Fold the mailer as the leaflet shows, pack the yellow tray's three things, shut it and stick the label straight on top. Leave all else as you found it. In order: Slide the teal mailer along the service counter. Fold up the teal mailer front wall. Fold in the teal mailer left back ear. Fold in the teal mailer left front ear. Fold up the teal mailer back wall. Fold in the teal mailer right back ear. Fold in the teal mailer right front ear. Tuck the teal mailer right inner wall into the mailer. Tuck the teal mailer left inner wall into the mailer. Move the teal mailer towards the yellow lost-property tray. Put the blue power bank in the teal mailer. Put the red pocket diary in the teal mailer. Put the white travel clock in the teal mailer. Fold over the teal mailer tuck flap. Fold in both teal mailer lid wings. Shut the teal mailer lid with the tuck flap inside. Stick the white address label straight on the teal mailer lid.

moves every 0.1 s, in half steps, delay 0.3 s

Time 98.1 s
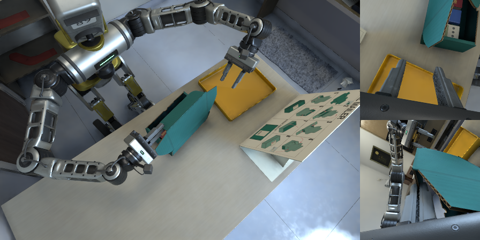C568 R496664314567500575553571453002e389676284 L557669361468583453425509566044e532651438

R500480500544500550500
R500478500549500554500
R499480502549500554500
R499478502546500550528
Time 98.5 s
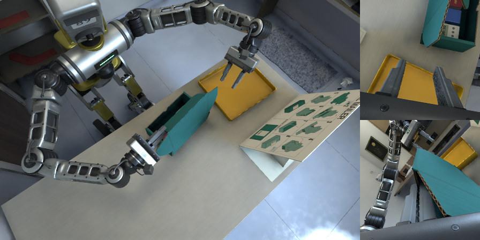C568 R498664312567500575551573454002e392676285 L557668361468583453425509566044e532651438

R499486502528500533500
hold
R500500500501500502500
R499500498503500503500
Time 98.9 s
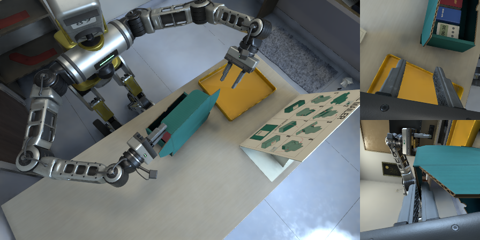C568 R498660312567500574523595480022e391672284 L557669361468583453425508566044e532651438

R490492478516500517500
R479484457531500536514
R473482449531498538500
R476484452520494526500
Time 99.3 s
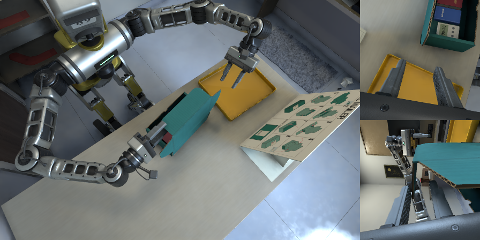C568 R497659312567500575518597484030e391671284 L557669361468583453425508566044e532651438

R482492460484488498500e520480504
R489500466449482469500e538478507
R492504469434480454500e546482507
R492506469433478452500e541482510
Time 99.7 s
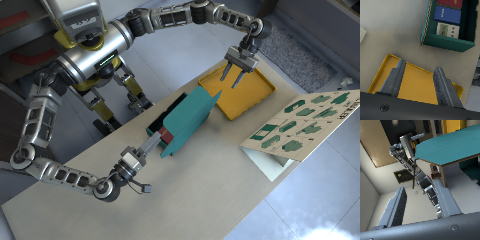C568 R492656301564502577496600500044e390668285 L557669361468583453425509566044e532651438

R490506470431478451500
R492506471431478451500
R492508469433478452500
R492506469433478452500
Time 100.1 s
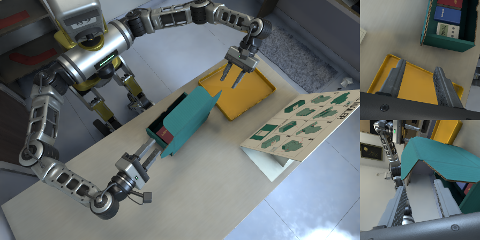C568 R490657294556521580532584456044e399663286 L557668361468583453425509566044e532651438

R492508471433478452500
R494510476432478454500
R498520479439482481500 L500500494503502503500
R501530482445490511500 L498500487507502506500
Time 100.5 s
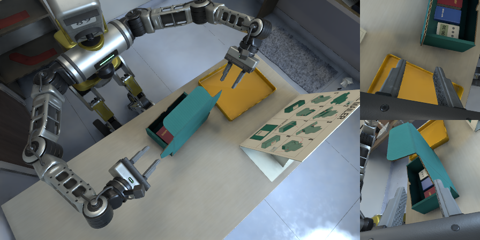C568 R488658287554541573564535432044e404659288 L557669361468583453425508566044e532651438

R508540486449496531500 L499500483508500509500
R509544490454500539500 L499500483506500508500
R505528495470500527500 L499500489505500505500
R502510499
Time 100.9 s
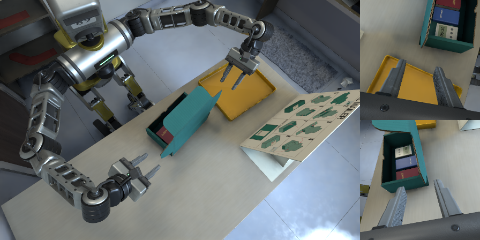C568 R488664283549567555575500434044e404654289 L557669359465583456426504567044e531651434

R498502499499500502500e499492504
R500500500
hold
hold
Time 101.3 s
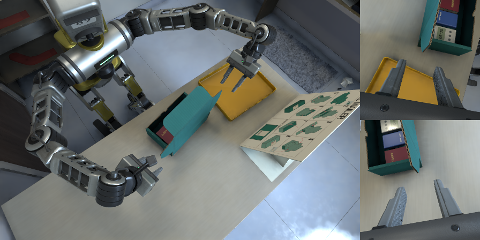C568 R489669282537583542575500434044e411649293 L556668357463583459425500567044e530650428

R514502523497500497500 L478500481495500496500
R531502544494500492500 L456500465492500491500
R534498547 L455500462
R529498535499500498460 L464498465498500499460
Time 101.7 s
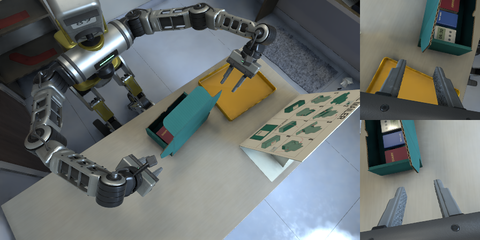C568 R490669283538583541575499434044e410648293 L555668356464583457425502567044e531650430

R519500520500500500460 L482500476500500500460
R506500508500500500460 L494500492500500500461
R502500501500500500486
R499500502500504500500 L498500501500496500500
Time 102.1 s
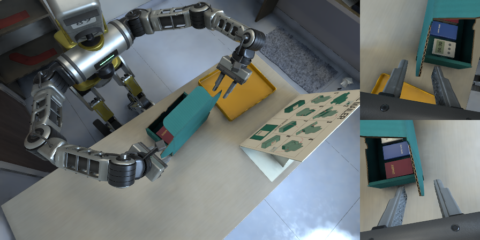C568 R496669291540583540575495434030e411648293 L547668349466583456425505566023e531650431

R494502507500522500500 L493500504499478502500
R490502514501540498500 L485500508499460502500
R488502520502548499500 L481500509498452501500e501494571
R488502520502550501500 L479502509499450502500
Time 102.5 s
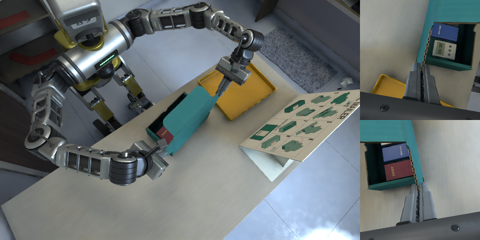C568 R496668292541583538572495431002e411648293 L547668349468583454423505564002e531650431

R490502520502550501500 L477502506499450504500
R494502521502550501500 L478500504499450502500
R496502522502550501500e474466511 L479500502499450502500
R498502522502550501500 L477502500499450502500
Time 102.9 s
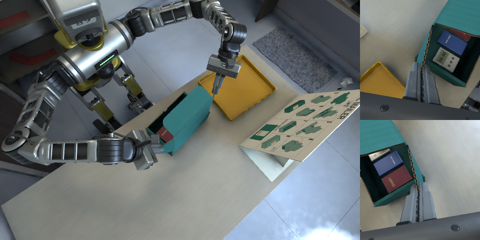C568 R494669295554582521543495410002e397647290 L543669351486582444405505532002e531650445

R498502522502550501500 L478502498499450502500
R500502521502548501500 L479500494499450502500
R504502522502548501500 L479500492499450502500
R506502523502550501500 L479500492499452502500
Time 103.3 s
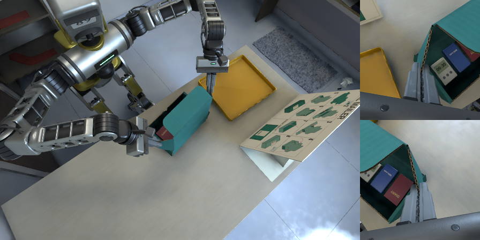C568 R493669300559581500505497400002e390640292 L538669352507581441400504493002e530647452

R507502521502550501500 L480500490499452502500e485462473
R509502519502550501500 L480502488498452501500e483460464
R509504519501550498500 L481502486498450501500e481460457
R512504518501548496500 L483502485496452501500
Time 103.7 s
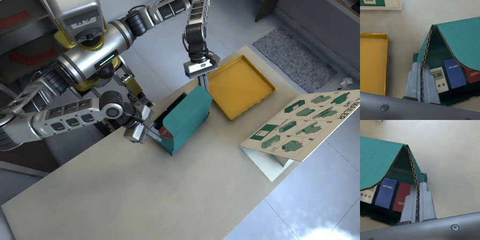C568 R493669305555580476463499407002e394630298 L533669350530580448412502452002e526639449

R510506517500546494500 L483504485494454498500
R508510517496542491500 L482508489489458495500
R495520517485528479500 L480520498480474484500
R485532517475512470500e497478524 L479530509471490471500
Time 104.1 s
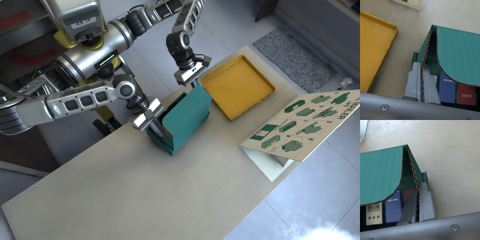C568 R495669309546578457431501427002e403623307 L530669348548578460436500423002e522631439

R480540513470500467500 L480538513471502465500
R478544510467496470500 L485544515472508465500
R481548507466494472500 L488548513475512464500e514520487
R486548506470494475500 L491546510478510467500e514522473
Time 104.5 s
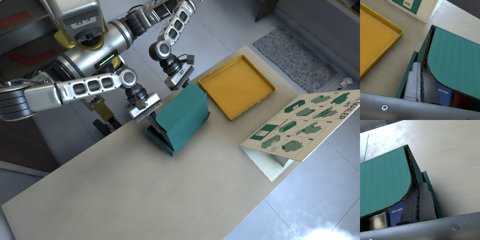C568 R493673313554560441424505436002e404618311 L525673349565560454446495416002e521629438

R493534502485496487500 L495532505488506482500e508518477
R498518499 Le504508495
R501510498505500505500
hold
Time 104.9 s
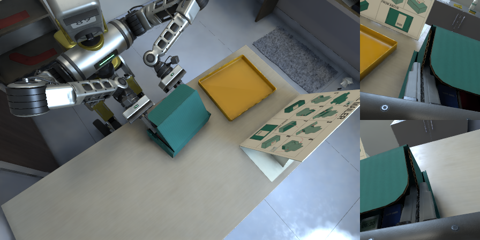C568 R489681315568528432429506430002e411619314 L523682352575528440439494421002e523633435

hold
R501502498500500500500
hold
L501508496505502505500
hold
R501500498500500500500
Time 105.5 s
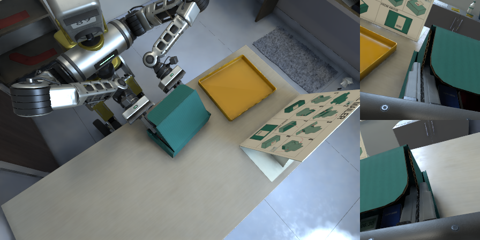C568 R489682315569526432429506430002e412620314 L522682352575527439439494421002e524634434

hold
hold
hold
R501500498500500500500
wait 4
R500500500500500500520
hold
hold
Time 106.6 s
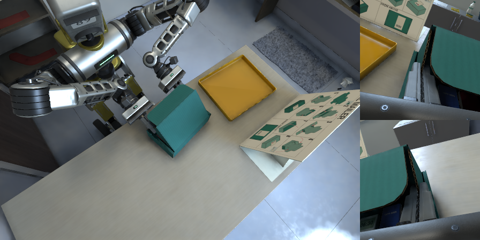C568 R489682315569527433429505429002e412620314 L522682352575527439439493421002e524634434

hold
R491500508507494510500
R471496527517480530500
R457486527520466539500
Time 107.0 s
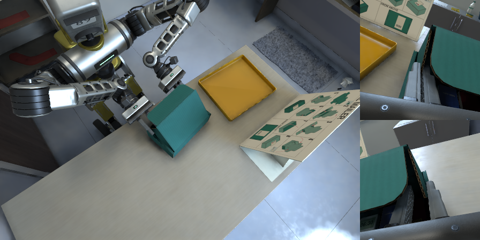C568 R489682315569527433429505429022e412620314 L522682352575527439439493421002e524634434

R454482500519458537500e346508464
R461478476517456530500e349526468
R476470474510456524500e383540473
R488462482507456521500e421550471
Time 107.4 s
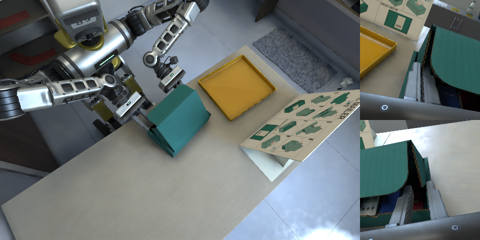C568 R481679318572552453446499416022e387618308 L522682352575527439438493421002e524634434

R492460485505456520500e452558465
R497454489503452520500e480558461
R500448492501448519500e505552462
R505448497501446519535e530538467
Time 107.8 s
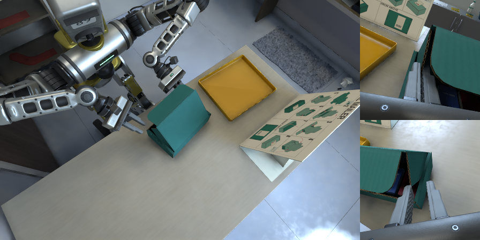C568 R477671314573566481476499403022e368629302 L522682352575527439439493421002e524634434

R519456507497438524500
R538468521493428531500
R557488535488426536500
R569506542486430535500
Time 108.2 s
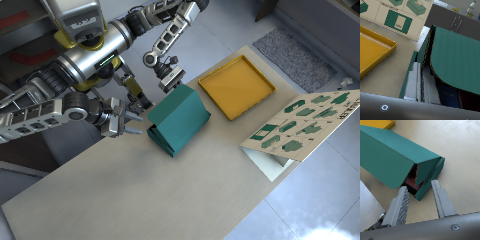C568 R477661313566575507511499401052e371636296 L522682352575527439439493421002e524634434

R572520546485438531500
R565530543487448525500
R546540536492472514497
R526542524497492503497
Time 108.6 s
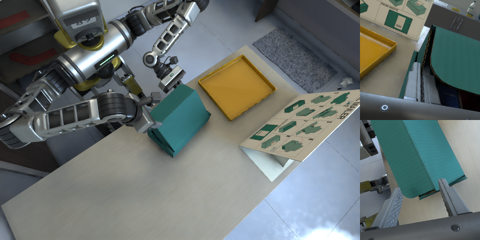C568 R492660322530591528565502424057e407632300 L522682352575527439439493421002e524634434

R510526509
hold
R500502500
hold
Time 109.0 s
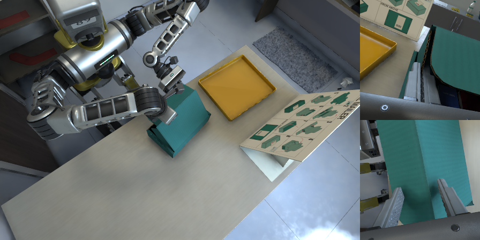C568 R498667328520594528575504434054e418634305 L522682352575527439439493421002e524634434

hold
hold
L500500500500500500500
hold
hold
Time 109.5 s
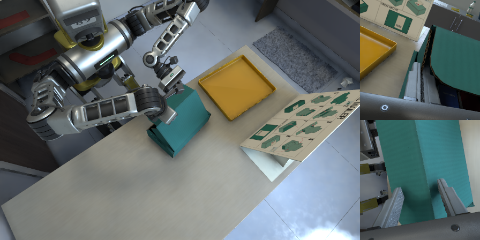C568 R498667328521594528574503433054e418634304 L522682352575527439439493421002e524634434

hold
L501500498500500500520
hold
hold
hold
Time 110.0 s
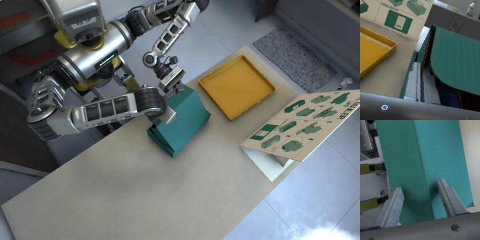C568 R498668328521594528574503433054e418634304 L522682352575527439439494421002e524634434

L499500502503502503500
L481496517521518512500
L460488537538534521500
L479482546538542521500e486504646
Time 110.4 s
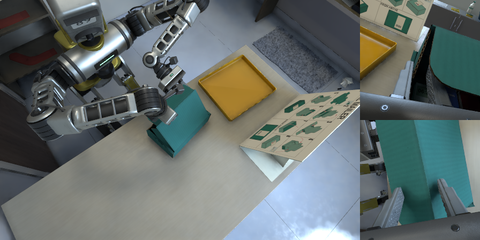C568 R498668328521594528574503433054e418634304 L522682352575528439438494421022e524634434

L513482543530542519500e485532649
L541482530524534524500e492548608
L564482508526514532500e503530540
L584486489528496541500e506496479
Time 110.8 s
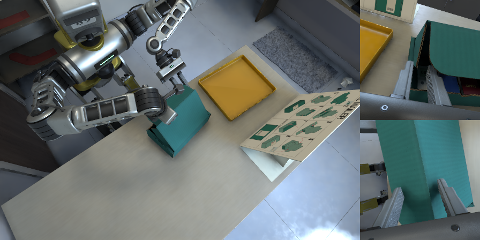C568 R498668328521594528574503433054e418634304 L518680359557549434424501435022e522633455

L593492472529482546500
L583500455529478544540
L557514431529482537540
L531526413527488530540
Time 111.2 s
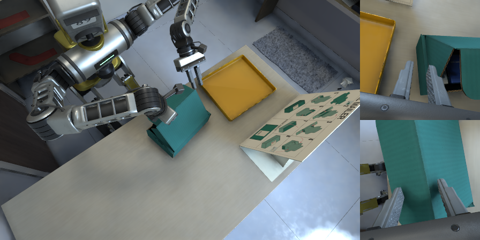C568 R498667328521594528574503433054e418634304 L534675361532575442419490443022e522637462

L509536401524492526540
L492542398523494523500
L476546402521496521500
L458548407520500518500
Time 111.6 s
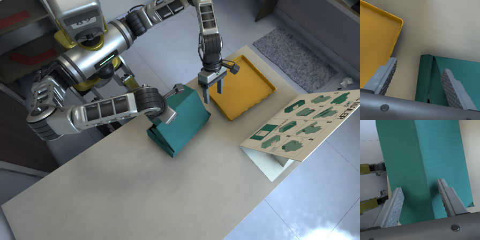C568 R498667328521594528574503433054e418634304 L545679345514592463430482431085e524635432

L442552417516502517500
L437550436513502514500
L447540466508502509500
L465526490503500505500
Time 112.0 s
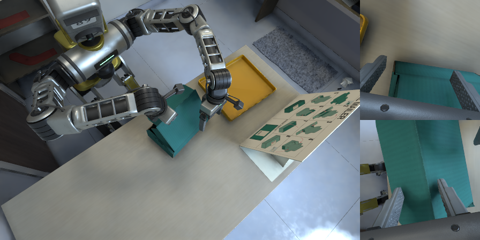C568 R498667328521594528574503433054e418634304 L538689324499598478434483427101e517643402

L486510498501500502500
hold
L498502499
hold
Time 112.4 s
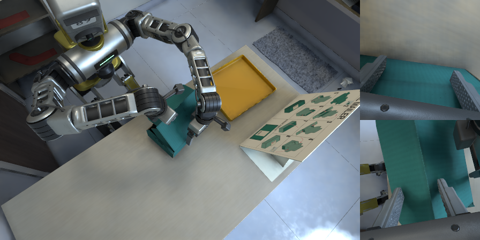C568 R498667328521594528574503433054e418634304 L528697317493598483434482427101e514647396

hold
R500510500487500486503
R502520499476500474500
R501524498473500471496
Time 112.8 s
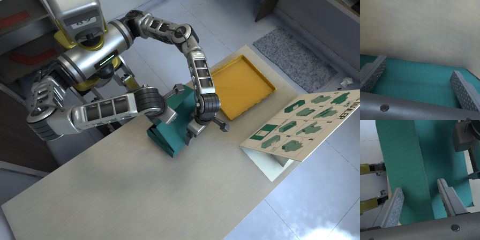C568 R498668328521594528574503433054e418634304 L528697317492598484434483427101e514647396

R502526499475500472492
R503528497476500474500
R504532495481500478500
R503532497486500484500
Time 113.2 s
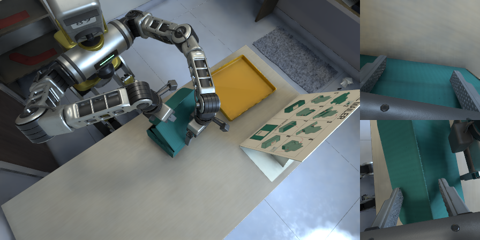C568 R499671328538592512573479435050e409632301 L528697317492598484434483427101e514647396

R500532500489500488500
R499530502493500494500
R498528501
R498528501505500505500
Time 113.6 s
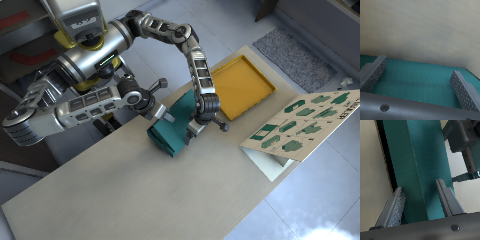C568 R499677328551586500568460439049e404632299 L528697317492598484434483427101e514647396

R498530501511500513504e513508499
R498530501519502522500
R497526503525500528513
R492524506523500527500
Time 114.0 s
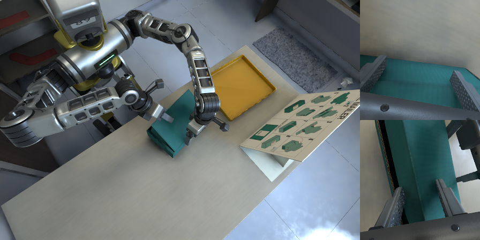C568 R498681329553585500568458440050e404633299 L527697317492598484434483427101e514647396

R488524511517500521500
R491528510511500513500
R494524507
R495524505
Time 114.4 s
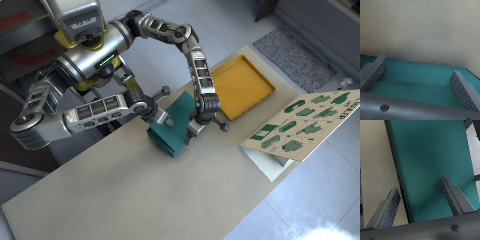C568 R497686330538592513573479435066e408636298 L528697317492598484434483427101e514647396

R495526505
hold
R497508503
hold
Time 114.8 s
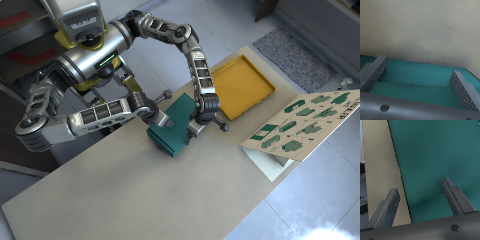C568 R496690331534593516573485434067e409638297 L528697317492598484434483427101e514647396

hold
R488466490 L506456493
R477426479501500502469 L513412489500500500460
R465418448493506502500 L512408501495516496460
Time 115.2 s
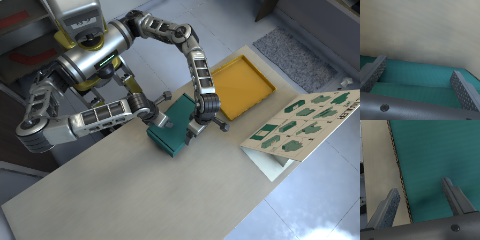C568 R495692331534593516573485434067e409639297 L528697317492598484434483427101e514647396

R453440416482516503500e446472501 L512432522490540493460
R443460392474522503500e434476500 L515458542486562490460
R438474383472524503500e432486497 L513478556483576487460e552472588
R437482378470524502500e438496497 L512490562480584488500e554484594
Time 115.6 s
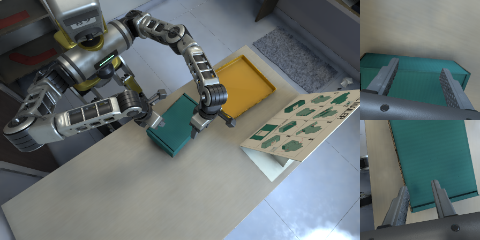C568 R489679322533594512571483432036e404636297 L530681317492598482427482434061e509644392

R437482378470524504500e443500496 L511494563480586488500
R437484376470524504500e449502498 L510494561481586486500
R437488376470526504500e453506497 L512492562481586486500
R436494376469524499500e452516495 L511494563480586488500
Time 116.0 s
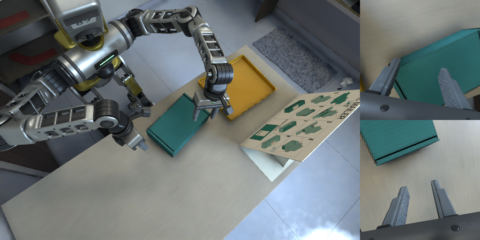C568 R476673296531594486559469425036e389633296 L533676329488596474402485488056e518638409

R436502376470520496500e446524493 L512494562480586488500
R436508376471518492500e442534492 L506496543486560490500
R436514376472516490500e440542491 L501498517495526496500
R435520378472514490500e444546492
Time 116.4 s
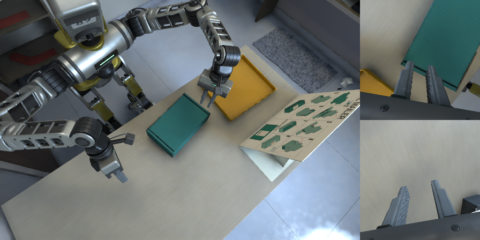C568 R462671269526588460545452425036e378635295 L535675343480593470414498551021e526642425

R437524378472514488500e448552493 L501500498
R436524380470514487500e455562491
R434524379470514487500e460558495
R437526378470514487500e471544498
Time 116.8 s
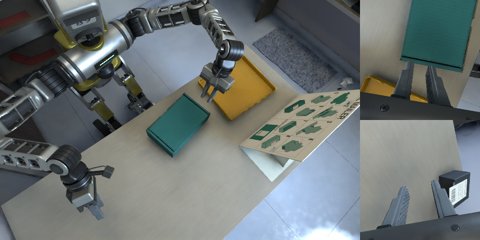C568 R446675239527574438530432433036e363646293 L536674347477593471426503567021e528644429

R444530382470512487500e480546496
R463538402464510488500
R489546430456506485500
R508542459458500486500
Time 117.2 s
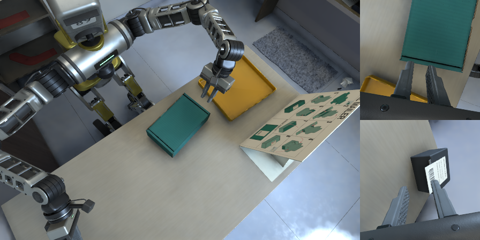C568 R434680216525558423519419445036e357655292 L536674347477593471426503567021e528644429

R509524484477498492500
R504506499492498498500
hold
hold
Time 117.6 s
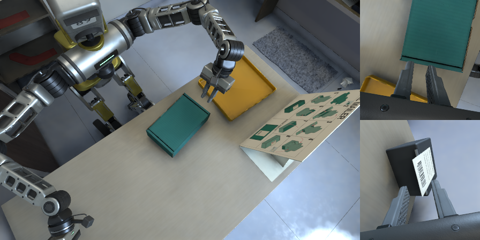C568 R431689202527531409509405470036e356664291 L536674347477593471426502567021e528644429

R507504481500500500495
R512506464498500499500
R514508458496500499500
R513508462494500498500
